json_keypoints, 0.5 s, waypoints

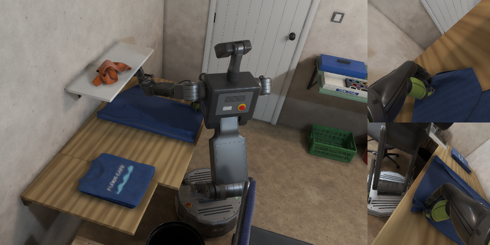R 314 65 16, -3 0 -100, -86 51 2, 3, tips 14 34 125, 21 50 125, 4 53 125, -13 49 122, -28 53 109. L 646 405 16, 5 4 -100, -88 48 -2, 7, tips 15 -33 125, 21 -58 126, 4 -52 125, -13 -57 121, -28 -55 109. Base. Camera -1285 633 1327, 73 -21 -65, -22 -97 7
{"right": {"points": [317.0, 64.6, 135.9, 323.7, 59.3, 15.6, 304.1, 70.9, 16.2], "thumb": [14.2, 34.0, 124.7], "index": [21.1, 50.4, 125.5], "middle": [4.2, 53.3, 125.0], "ring": [-12.8, 48.8, 121.8], "little": [-27.9, 53.1, 109.3]}, "left": {"points": [640.1, 399.8, 136.2, 634.1, 411.1, 16.1, 657.7, 398.2, 16.7], "thumb": [14.8, -33.0, 124.6], "index": [21.0, -58.3, 125.6], "middle": [4.0, -51.7, 125.3], "ring": [-12.6, -57.0, 121.4], "little": [-27.8, -54.9, 109.2]}, "base": [0.0, 0.0, 0.000]}

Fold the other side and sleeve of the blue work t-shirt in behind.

{"right": {"points": [317.1, 64.8, 132.8, 322.0, 59.9, 12.6, 304.8, 70.1, 13.1], "thumb": [16.8, 55.6, 117.7], "index": [19.9, 40.4, 121.4], "middle": [4.1, 46.9, 123.1], "ring": [-12.7, 47.2, 121.1], "little": [-27.9, 49.6, 109.2]}, "left": {"points": [635.3, 402.3, 131.2, 631.7, 412.2, 11.3, 649.3, 402.6, 11.6], "thumb": [14.5, -42.7, 123.9], "index": [21.0, -47.4, 125.0], "middle": [4.0, -46.7, 125.4], "ring": [-12.7, -47.5, 121.6], "little": [-27.8, -49.9, 109.2]}, "base": [0.0, 0.0, -0.001]}
